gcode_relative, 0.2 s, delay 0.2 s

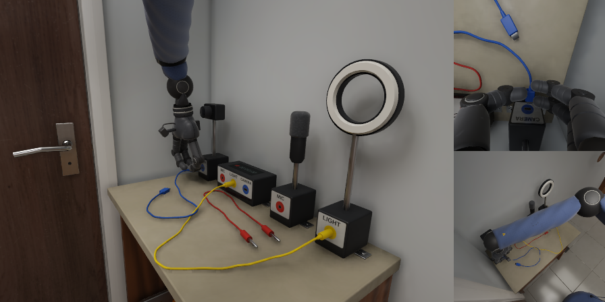R 842 281 43, 12 3 -99, -4 100 3, 7, tips 0 -15 159, 15 11 161, -15 18 161. Base. Camera 478 -466 304, 55 80 -23, 83 -56 2

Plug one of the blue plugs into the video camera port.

G91 G1 X4.2 Y0.1 Z0.6 A-0.4 B-1.6 C-0.2 S0.0
